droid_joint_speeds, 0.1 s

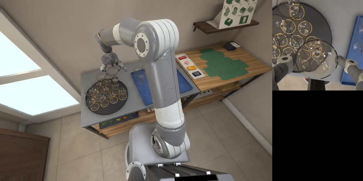R joints -18 31 17 88 -30 68 87, 593 311 276, 8 3 -100, 38 -92 0, 82, tips 0 -56 176, 30 101 173, 0 50 178, -30 100 173. Torso joints 862. Camera 10 153 859, 55 -3 -84, -5 -100 0

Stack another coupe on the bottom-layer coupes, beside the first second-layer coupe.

[-0.38, 0.27, 0.04, -0.38, -0.14, 0.18, 0.01, 0.55, 0.000, 0.000, 0.000, 0.000, 0.000, 0.000, 0.000, 0.000, 0.000, 0.000, 0.000, 0.000, 0.001]
